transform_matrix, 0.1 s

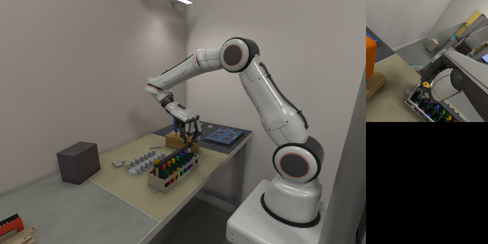R 520 -44 133, -9 -4 -100, -94 -33 9, 13, tips 17 48 176, 34 80 177, 10 85 178, -14 61 80, -31 60 73. Base. Camera -31 611 494, 64 -71 -30, -74 -67 -1
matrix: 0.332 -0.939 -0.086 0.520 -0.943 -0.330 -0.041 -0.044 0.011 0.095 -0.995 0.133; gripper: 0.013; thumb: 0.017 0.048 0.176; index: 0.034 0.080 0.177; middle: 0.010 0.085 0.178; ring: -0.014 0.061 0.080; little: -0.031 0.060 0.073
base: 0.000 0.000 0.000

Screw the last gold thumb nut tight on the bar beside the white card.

matrix: 0.133 -0.987 -0.091 0.518 -0.991 -0.132 -0.015 -0.043 0.003 0.092 -0.996 0.135; gripper: 0.000; thumb: 0.026 0.071 0.168; index: 0.032 0.075 0.175; middle: 0.009 0.072 0.172; ring: -0.014 0.060 0.079; little: -0.031 0.060 0.072
